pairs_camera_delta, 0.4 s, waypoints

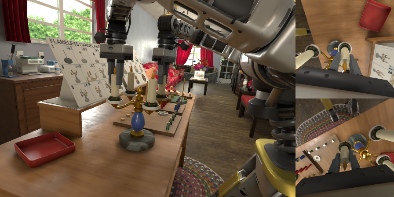R 58 -70 680, -7 97 24, -51 17 -85, 27. L -112 -61 595, -7 97 24, -81 -20 56, 27. Base. Camera 340, 7 -97 -24

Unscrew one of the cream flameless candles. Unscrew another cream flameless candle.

R: position x=-1 y=+0 z=+1 rotation rx=+2.3 ry=-32.9 rz=-8.0 grip=+15 | L: position x=+0 y=+0 z=+0 rotation rx=+2.3 ry=-32.4 rz=-8.0 grip=+15 | base forward=+0 left=+0 turn_left=+0.0
